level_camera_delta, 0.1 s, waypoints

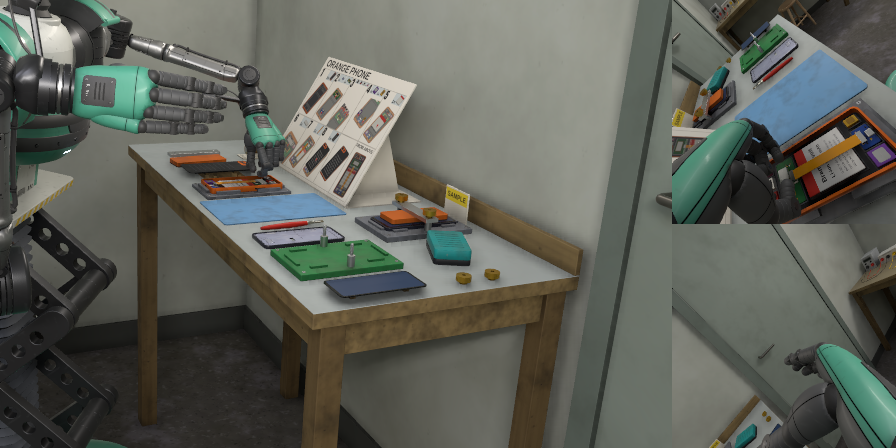R -179 187 1078, 60 20 78, 80 -9 -59, 96, tips 15 -12 123, 21 106 124, 4 106 125, -13 107 122, -28 104 102. L -143 502 1867, -1 100 0, -48 0 88, 11, tips 17 -28 107, 17 -66 108, 7 -43 74, -10 -40 66, -22 -39 59. Camera 1354, 2 31 95, 100 -7 0

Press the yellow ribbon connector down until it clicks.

R500501500500500500500 L499495499500517499506t499505501i499495500m500500500r500500500l500500499
